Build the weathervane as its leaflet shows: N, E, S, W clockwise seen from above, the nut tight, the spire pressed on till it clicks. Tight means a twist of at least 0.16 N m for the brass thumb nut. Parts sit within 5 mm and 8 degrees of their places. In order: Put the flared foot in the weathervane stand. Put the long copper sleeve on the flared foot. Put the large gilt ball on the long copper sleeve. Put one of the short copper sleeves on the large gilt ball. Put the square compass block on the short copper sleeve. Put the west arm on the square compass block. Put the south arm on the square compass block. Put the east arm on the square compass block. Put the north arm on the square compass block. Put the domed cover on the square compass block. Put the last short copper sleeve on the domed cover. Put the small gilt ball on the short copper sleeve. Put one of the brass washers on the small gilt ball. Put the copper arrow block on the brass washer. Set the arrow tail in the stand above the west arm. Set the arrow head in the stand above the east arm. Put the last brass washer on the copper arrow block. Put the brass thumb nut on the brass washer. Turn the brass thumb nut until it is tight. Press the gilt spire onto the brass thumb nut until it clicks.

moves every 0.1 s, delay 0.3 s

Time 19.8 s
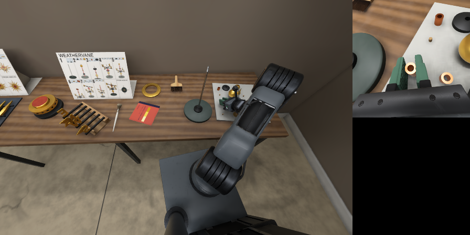C558 R575670391457553573586500551018e572568322

R486448496502494503500
R480446494503491504500
R477447492502489504500
R475448490502487504500
R474448487501486503500
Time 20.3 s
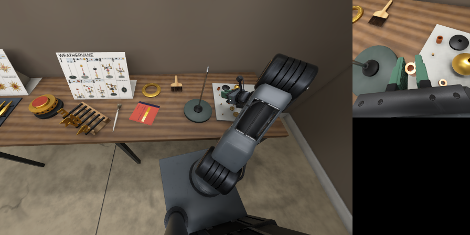C558 R570645390450549572583501556018e562552310

R474448486500485503500
R474448485500485501500
R476449484500486499500
R479448483499487498500
R482449484499488497500
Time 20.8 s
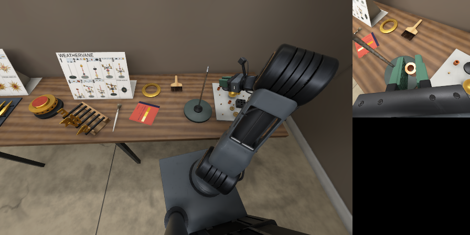C558 R556615383431544557566504575018e551541297

R486454486500491496500
R489460488500493495500
R493471491500495496500
R496482495500497498500
R499492498
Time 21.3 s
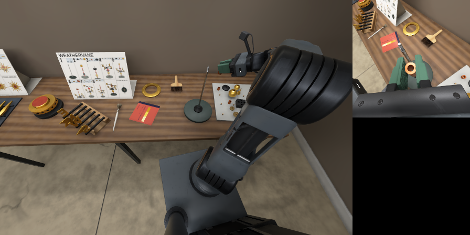C558 R546588375424550542549501587018e541536284

hold
R500500501
hold
R500500500
hold
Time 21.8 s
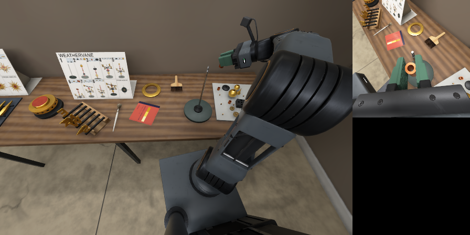C558 R545581372424552539546500589018e539535282

R498500501
R495500503
R489501506
R483501508
R481502510
R481503510
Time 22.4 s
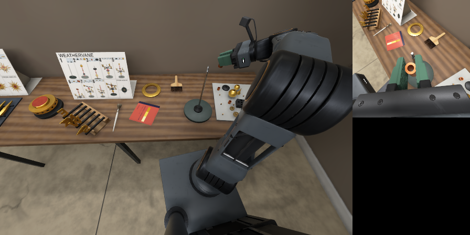C558 R543581374424552539546500589018e539535282

R485505508
R491506504
R496510501
R499514501
R500520501
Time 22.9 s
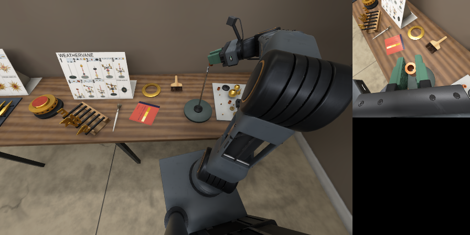C558 R533584378424552539545500589018e538535283

R500528501
R501537501
R501545501
R501549501
R501552501
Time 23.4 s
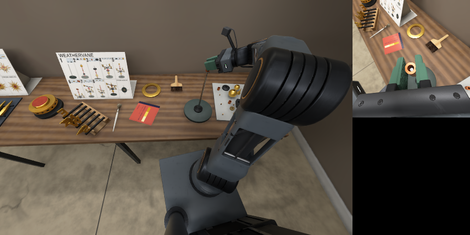C558 R533595379424552539546500589018e540536288

R502554501
R502554501
R502554501
R502554502
R502552502
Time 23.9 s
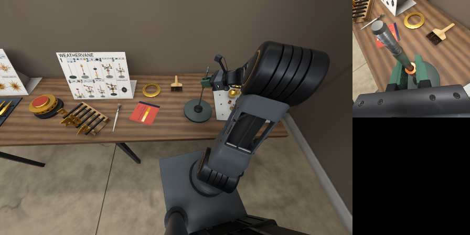C558 R533624379424552539546500589018e546542302

R502549501
R502542501
R502531501
R502520501
R502511501
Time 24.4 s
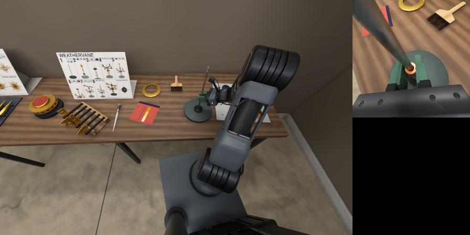C558 R533653379424552539546500589018e554555319

R502504501
hold
hold
R502499501500501500515
hold
